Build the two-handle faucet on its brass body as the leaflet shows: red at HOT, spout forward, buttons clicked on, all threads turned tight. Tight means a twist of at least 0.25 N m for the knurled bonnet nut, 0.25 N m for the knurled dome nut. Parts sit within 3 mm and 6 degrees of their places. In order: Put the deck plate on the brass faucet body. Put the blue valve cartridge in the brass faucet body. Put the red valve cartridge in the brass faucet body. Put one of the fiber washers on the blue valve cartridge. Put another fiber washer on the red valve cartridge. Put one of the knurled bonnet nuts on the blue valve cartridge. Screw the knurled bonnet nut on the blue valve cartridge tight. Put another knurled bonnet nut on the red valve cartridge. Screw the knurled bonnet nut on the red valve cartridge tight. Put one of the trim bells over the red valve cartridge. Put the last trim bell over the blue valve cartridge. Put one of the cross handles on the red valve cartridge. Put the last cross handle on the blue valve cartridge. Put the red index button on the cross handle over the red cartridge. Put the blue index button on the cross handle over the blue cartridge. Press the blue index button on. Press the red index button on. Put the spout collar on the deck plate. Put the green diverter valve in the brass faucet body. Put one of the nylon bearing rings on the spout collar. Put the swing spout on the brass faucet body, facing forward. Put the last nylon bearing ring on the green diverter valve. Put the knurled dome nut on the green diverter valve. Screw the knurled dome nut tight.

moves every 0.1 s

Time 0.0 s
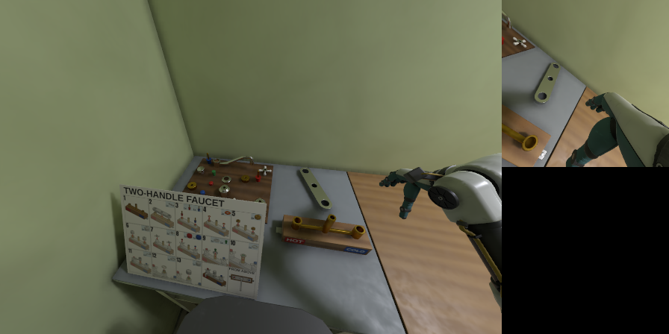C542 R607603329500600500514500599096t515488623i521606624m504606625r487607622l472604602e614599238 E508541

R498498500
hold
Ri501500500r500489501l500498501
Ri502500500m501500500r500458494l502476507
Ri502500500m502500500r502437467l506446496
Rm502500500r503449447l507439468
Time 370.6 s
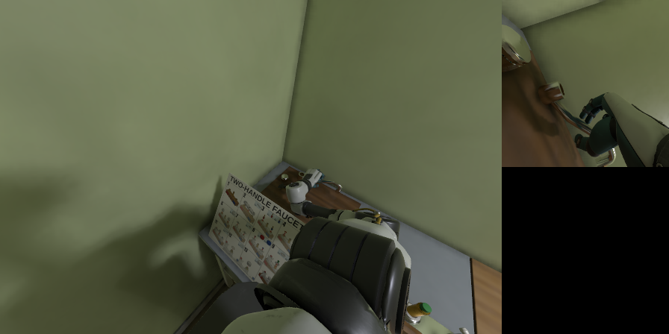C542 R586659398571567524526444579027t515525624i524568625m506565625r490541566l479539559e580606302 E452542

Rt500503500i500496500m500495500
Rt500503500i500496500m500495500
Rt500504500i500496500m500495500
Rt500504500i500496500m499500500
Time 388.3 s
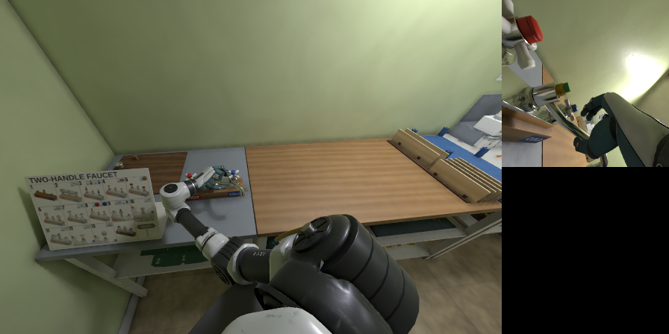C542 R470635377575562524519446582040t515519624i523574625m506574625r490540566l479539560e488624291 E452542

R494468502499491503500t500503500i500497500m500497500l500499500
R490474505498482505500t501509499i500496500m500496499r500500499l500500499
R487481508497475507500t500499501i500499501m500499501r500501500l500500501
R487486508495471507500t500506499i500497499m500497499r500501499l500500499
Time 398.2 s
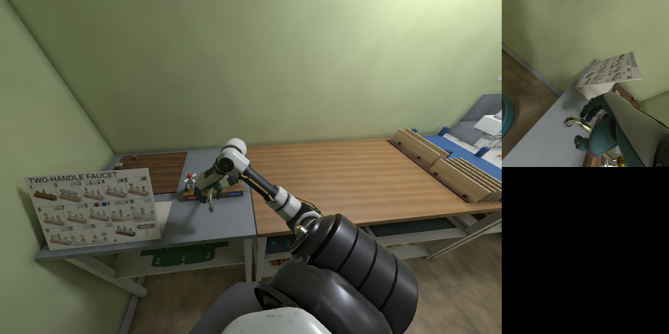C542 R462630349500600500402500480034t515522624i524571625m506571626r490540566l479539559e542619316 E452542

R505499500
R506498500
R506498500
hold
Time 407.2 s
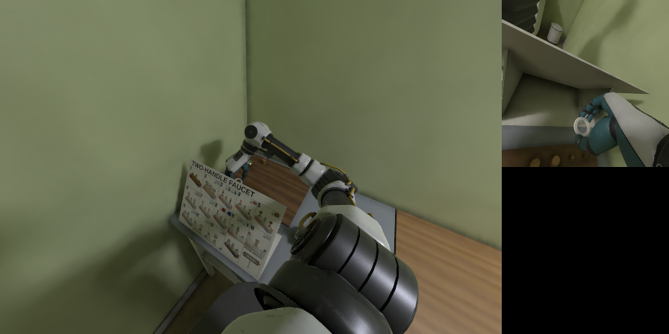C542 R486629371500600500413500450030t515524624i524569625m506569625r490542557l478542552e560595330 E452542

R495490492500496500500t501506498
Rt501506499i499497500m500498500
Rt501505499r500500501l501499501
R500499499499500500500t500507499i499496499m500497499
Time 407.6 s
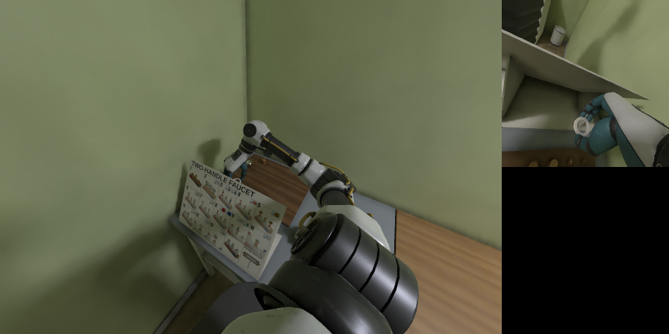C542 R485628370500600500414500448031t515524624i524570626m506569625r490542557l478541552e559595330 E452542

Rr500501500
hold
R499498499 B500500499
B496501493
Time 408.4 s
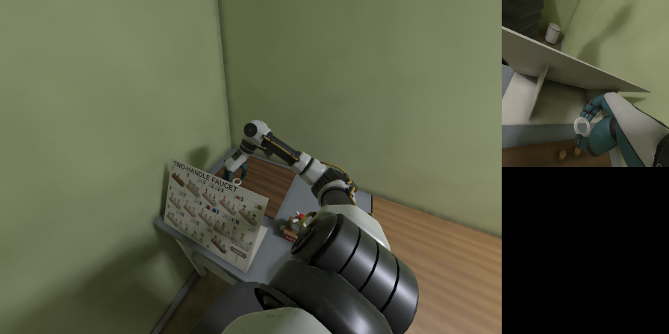C543 R486628369500600500415500448030t515524624i523570625m506569625r490543557l478541551e557594332 E452542

Rr500501499 B461508435
B459509431
B457510428
B457510428
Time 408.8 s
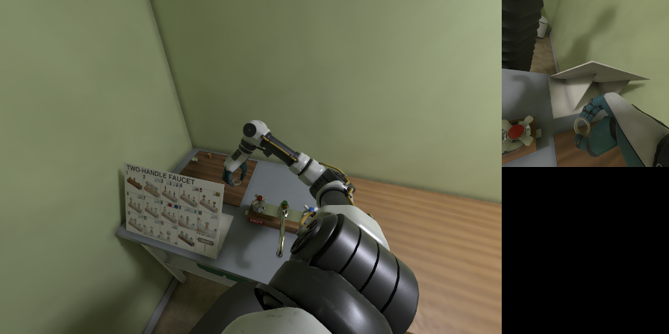C542 R485628369500600500415500448030t515524624i523570625m506569625r490543556l478542551e554595333 E452542

B460510431
B463509436
B467507445
B474505457
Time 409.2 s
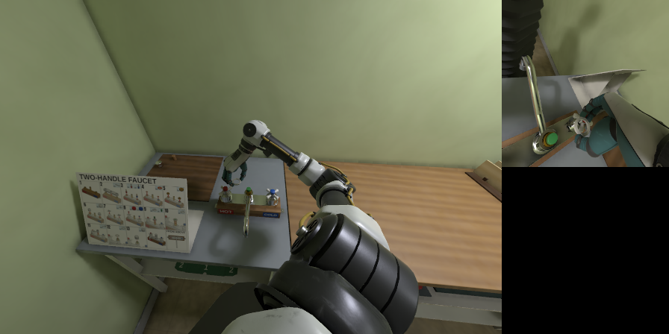C542 R485628370500600500415500448030t515524624i523570625m506569625r490543556l478542551e555595333 E452542

B481504468
B489502481
hold
hold
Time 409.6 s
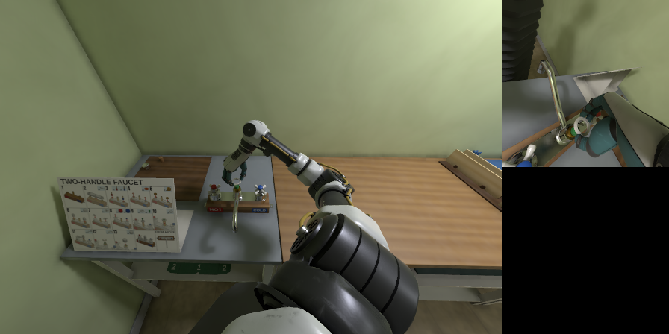C542 R484628370499600500414499448030t515524624i523570625m506569625r490543556l478542551e557596331 E452542

hold
hold
hold
hold
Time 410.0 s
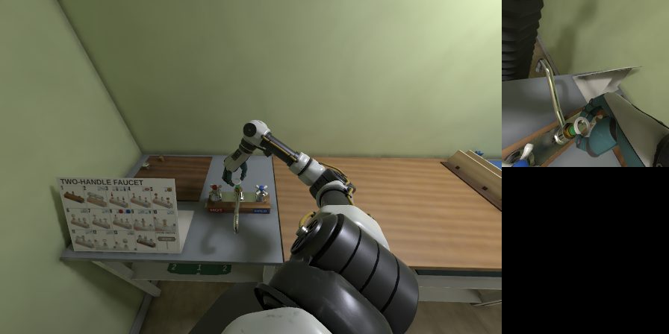C542 R485628370500600500415500448030t515524624i523570625m506569625r490543556l478542551e559595330 E452542

hold
hold
hold
R500504500
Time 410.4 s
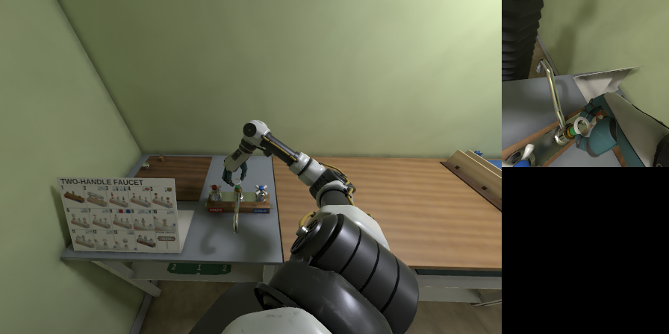C542 R485628370500600500415500448030t515524624i523570625m506569625r490543556l478542551e559595330 E452542

R501509499
R501510499
R501508499
R500504499
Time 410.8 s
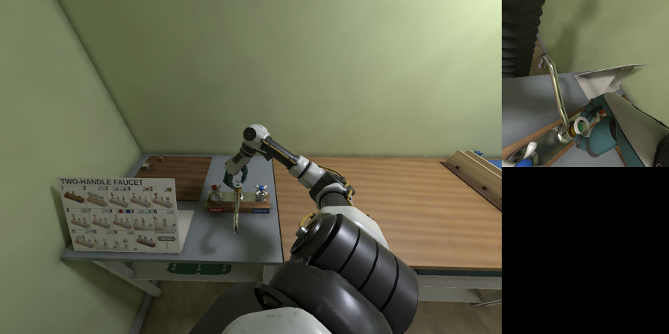C542 R486633370500600500415500448030t515524624i523570625m506569625r490543556l478542551e558597329 E452542

hold
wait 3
R500499499
R500501499
R500504499
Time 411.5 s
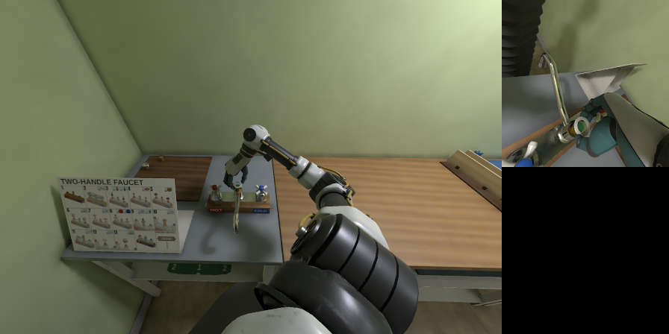C542 R486633370500600500415500448030t515524624i523570625m506569625r490543556l478542551e558598329 E452542

R500506498
R500506498
R499505499t499507499
R499503500
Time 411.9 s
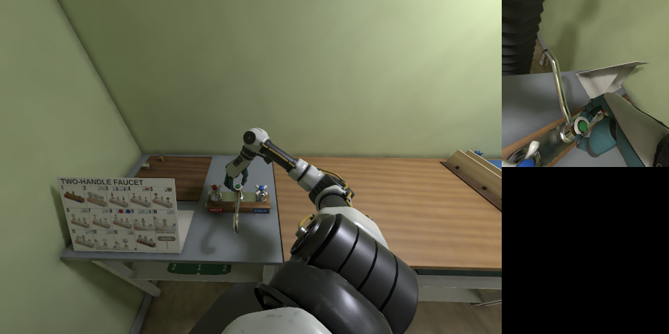C542 R486637370500600500414500448030t515524624i523570625m506569625r490543556l478542551e558599328 E452542

R499501500
R499499499
R499499498
R500499497t501508498i500496499
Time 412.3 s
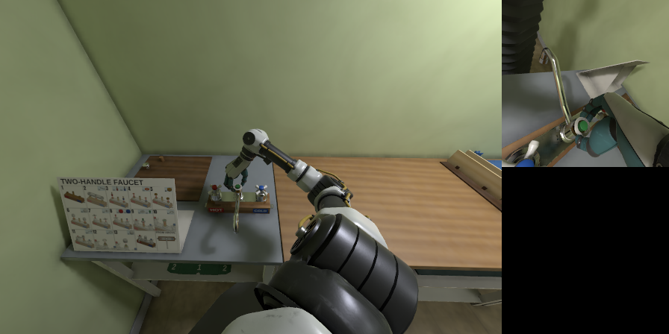C542 R486637370500600500415500448031t514524624i523569625m506569625r490543556l478542551e557600328 E452542

hold
R501499498
R501499499
R500499500
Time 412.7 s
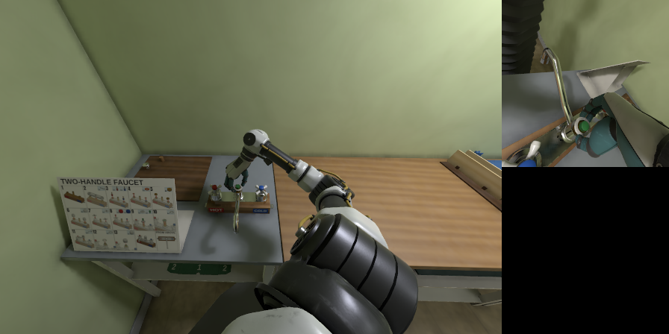C542 R486637370500600500415500448030t514524624i524569625m506569625r490543556l478542551e558599327 E452542

R500499501t502507499m500496499
R499499500
R498499499
R499500499
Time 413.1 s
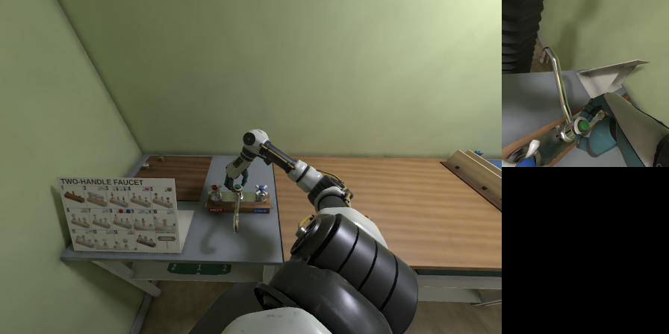C542 R486638370500600500415500448030t515524624i524569625m506569625r490543556l478542551e557600327 E452542

R500500498
R500500498
hold
hold
hold
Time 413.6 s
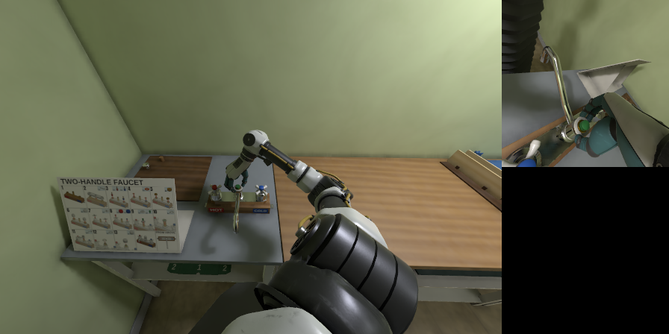C542 R486638370500600500415500448030t515524624i524569625m506569625r490543556l478542551e558600327 E452542

R499502499
R499505499t500506499i499497499m500498499
R500504499t500502500i500499500m500499500
Rt500499500i500501500m500501500
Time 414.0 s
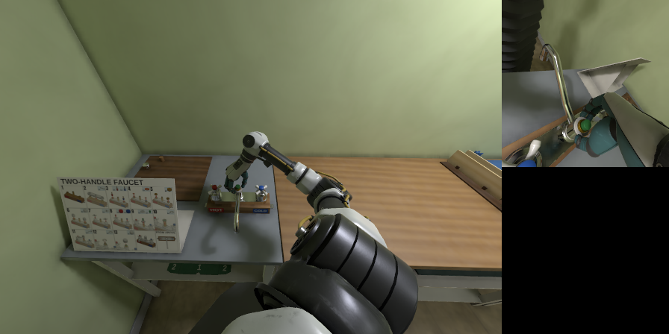C542 R486640370500600500415500448031t515523624i524570625m506569625r490543556l478542551e557601327 E452542

Rt500497500i500503500m500503500
Rt500495500i500505500m500505500
hold
Ri500503500m500503500
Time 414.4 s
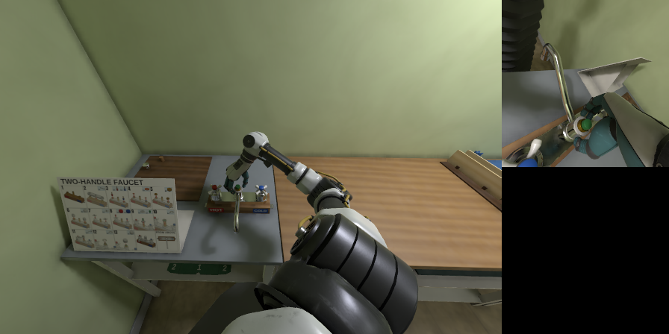C542 R486640370500600500414500448041t515519624i524575625m506574625r490543556l478542551e557601327 E452542

Rm500502500r500498503l501498502
R499498498m500502500r500499503l500499503
Rt500499500r500498506l501498506
Ri500501500
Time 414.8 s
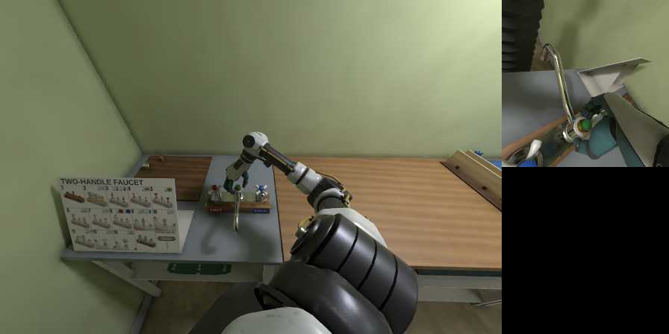C542 R486640370500600500415500448043t515518624i524576625m506576625r490541561l479540556e557601327 E452542

Rr500500504l500500503
Rr500500502l500500502
R500497499r500500502l500500502
R499489499
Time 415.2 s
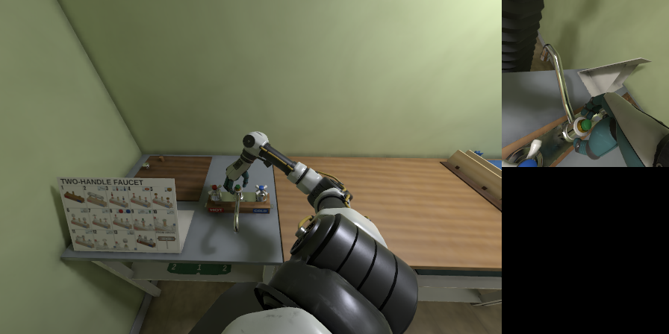C542 R486640370500600500414500448044t515517624i524576625m506576625r490541564l478539559e557601327 E452542

R500480500t500497500i500503500m500503500r500500502
R504474503501502500500r500499501
R509473508501504500500r500499501
R520480518500508500500
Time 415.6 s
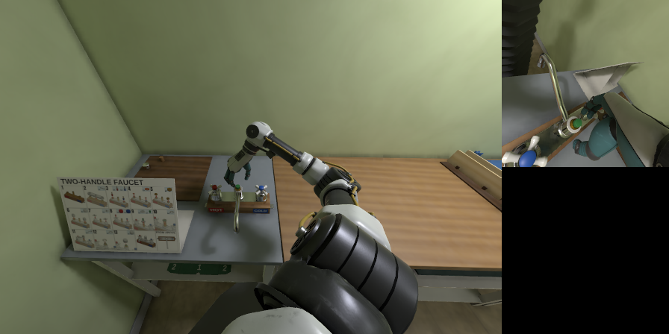C542 R489629373500600501412500452049t515515624i524579625m506579625r490540566l478539559e561594330 E452542

R530489528499513500500
R537499534500515500500
R539505535500516500500
R539510536500516500500
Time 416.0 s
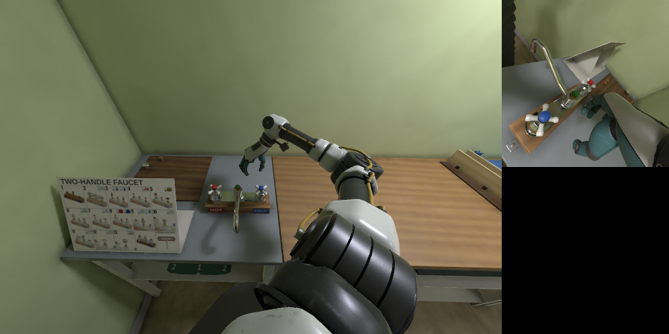C542 R505630388500600500404500474049t515515624i524579625m506579625r490540566l478539559e570580331 E452542

R538514535501516500500
R533517531501514500500
R529518526500512499500
R519516517500508499500
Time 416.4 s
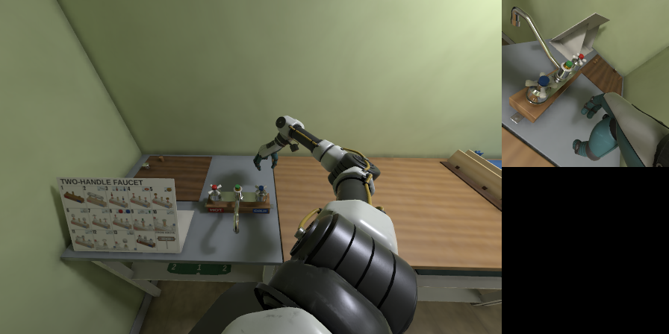C542 R519638402500600500400500494049t515515624i524579625m506579625r490540566l478539559e568581331 E452542

R510513509501504499500
R503506503
R500501499500501500500
hold
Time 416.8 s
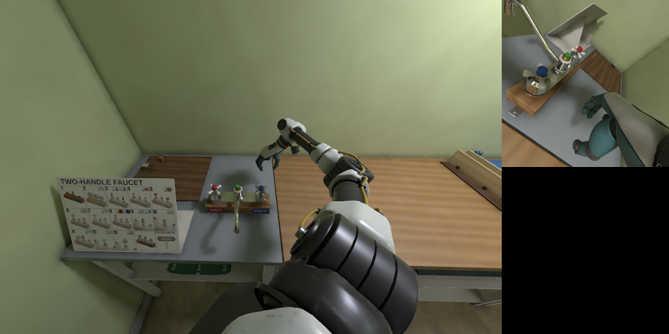C542 R521641404500600500400500496049t515515624i524579625m506579625r490540566l478539559e566585331 E452542

hold
hold
hold
R500497498
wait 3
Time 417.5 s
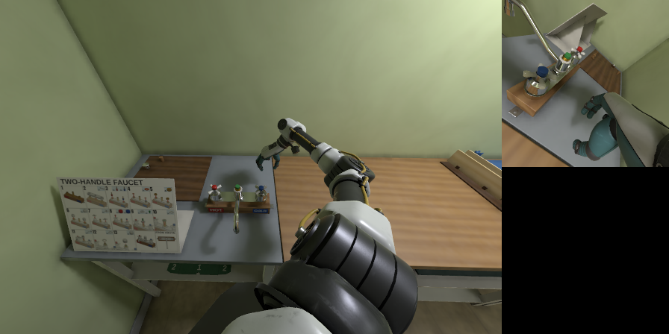C542 R521641404500600500400500496049t515515624i524579625m506579625r490540566l478539559e567584331 E452542

B502500503
B510501514
B520502528
B529503541
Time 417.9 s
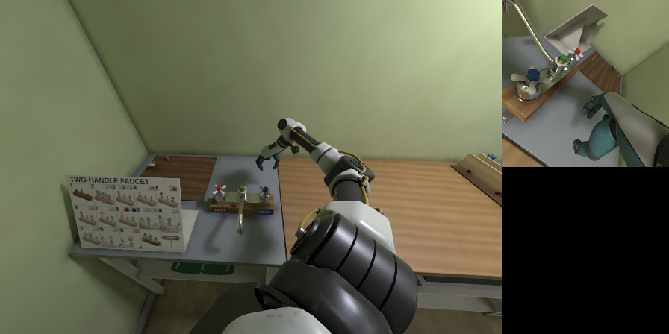C542 R520640404499600500400500496049t515515624i524579625m506579625r490540566l478540559e564584333 E452542

B537504552
B541504558
B543505560
B541505558
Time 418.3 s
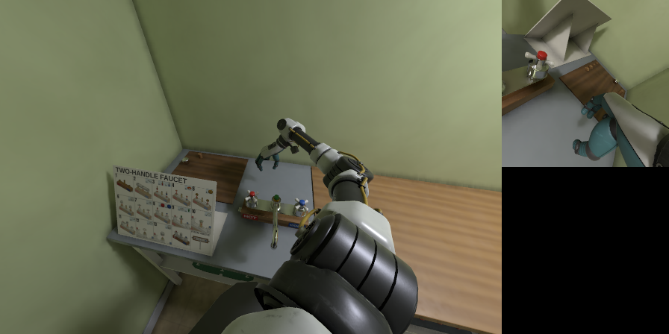C542 R521641403500600500400500496049t515515624i524579625m506579625r490540566l478540559e562584334 E452542

B536504552
B530503543
B521502530
B511501515
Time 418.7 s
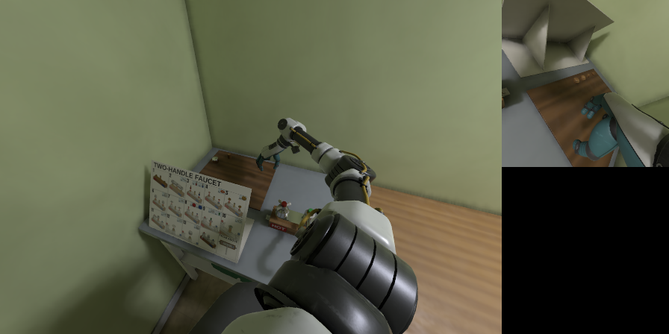C543 R522641403501600500400501496049t515515624i524579625m506579625r490540566l478540559e569584330 E452542

B505500508
B509497515
B519494529
B530492542
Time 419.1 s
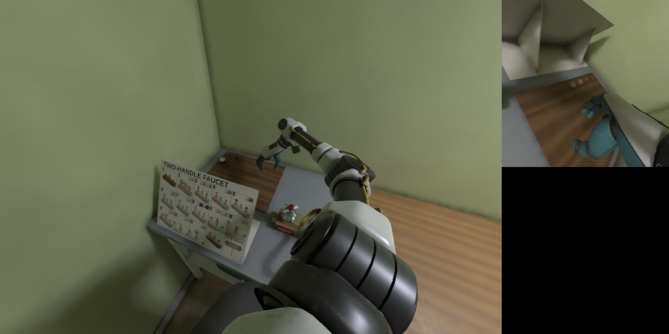C542 R521640405499600501400499496049t515515624i524579625m506579625r490540566l478540559e564584334 E452542

B537490551
B542489558
B542489559
B540490557
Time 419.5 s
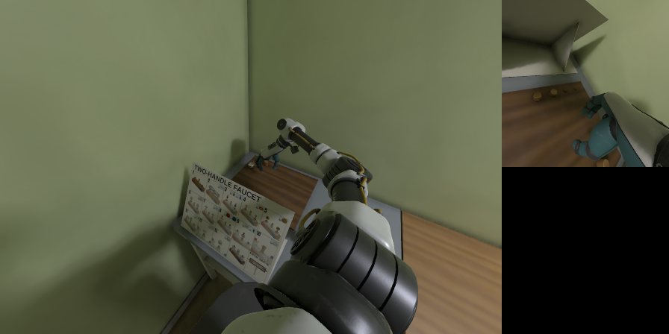C543 R521642403500600500400500496049t515515624i524579625m506579625r490540566l478540559e566585330 E452542

B535491551
B528493540
B519496527
B508498513
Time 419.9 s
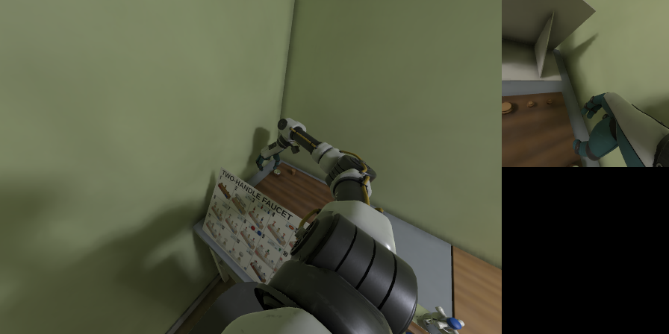C543 R522641402500600500400500496049t515515624i524579625m506579625r490540566l478540559e568583329 E452542

hold
hold
hold
hold
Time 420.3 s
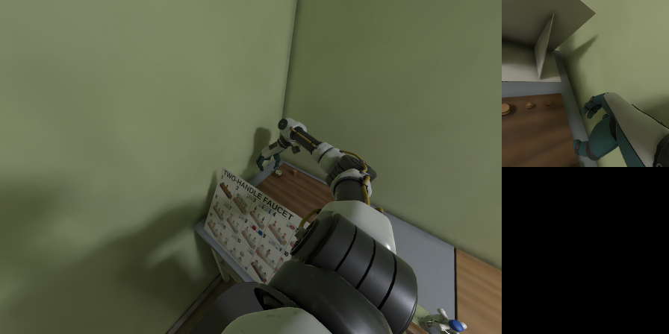C542 R521641404500600500400500496049t515515624i524579625m506579625r490540566l478540559e566584332 E452542

hold
hold
hold
hold
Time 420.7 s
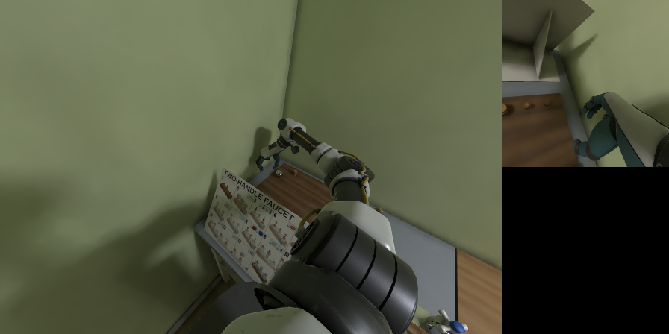C542 R521641403500600500400500496049t515515624i524579625m506579625r490540566l478540559e567584331 E452542

hold
R503495502500504500500
R505493509500510500500
R509496516500517500500
